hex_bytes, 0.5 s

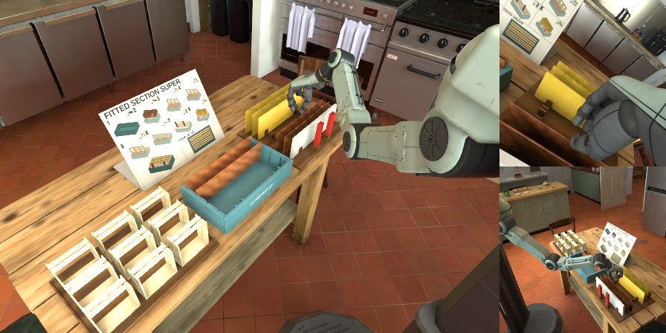R 211 715 1093, -1 100 0, -76 -1 64, 14, tips 20 40 149, 31 72 150, 8 73 150, -13 48 80. Base. Camera 871, 2 69 72, 100 -2 0

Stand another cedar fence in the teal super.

66E7E69398098017FCE02800800800800800800800800800800800800800800800
